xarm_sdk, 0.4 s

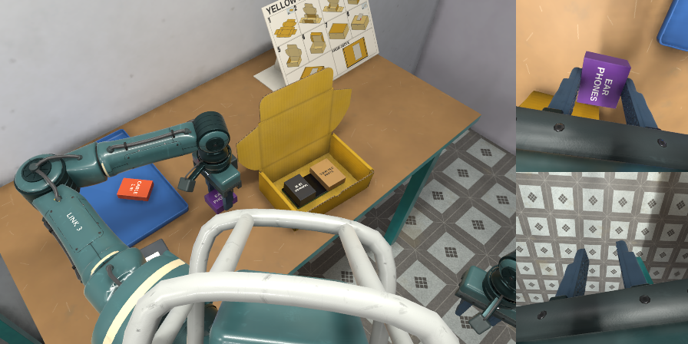R 430 -194 95, 2 0 -100, -2 100 0, 35. L 359 364 117, 0 0 -100, 26 97 0, 48. Base. Camera -32 -23 879, 51 37 -78, 58 -82 -1
right.set_servo_cartesian([429.9, -193.5, 95.2, 179.9, 1.0, -178.6])
right.set_gripper_position(272)
left.set_servo_cartesian([359.1, 363.7, 117.4, -179.9, 0.3, 164.9])
left.set_gripper_position(372)
base.move(0.0, 0.0, 0.0)

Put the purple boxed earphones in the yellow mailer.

right.set_servo_cartesian([429.7, -193.7, 95.4, 179.8, 1.0, -178.6])
left.set_servo_cartesian([439.5, 274.8, 119.2, -179.5, 0.8, 162.1])
left.set_gripper_position(325)
base.move(0.1, -0.1, 0.0)
